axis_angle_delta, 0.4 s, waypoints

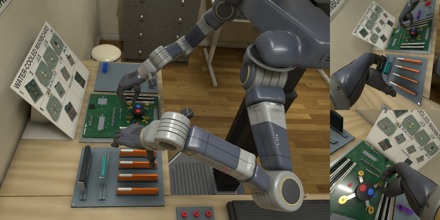R 449 -39 67, 0 0 -100, 100 -3 0, 20, tips 15 29 124, 24 65 126, 7 65 125, -10 40 66, -21 38 59. L 413 310 192, 0 0 -100, -71 70 0, 96, tips 15 12 123, 21 -106 124, 4 -106 125, -13 -107 122, -28 -104 102. Base. Camera 424 746 825, -12 -69 -72, -99 6 10

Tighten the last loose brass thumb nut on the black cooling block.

right position: -1.5 1.4 1.8; rotation: -0.01 0.01 1.00 17.8; thumb: 0.0 -0.1 0.0; index: 0.0 0.1 0.0; middle: -0.1 0.0 0.0; ring: 0.0 0.0 -0.1; little: 0.0 0.0 0.0
left position: 0.0 0.0 0.0
base: 0.0 0.0 0.0
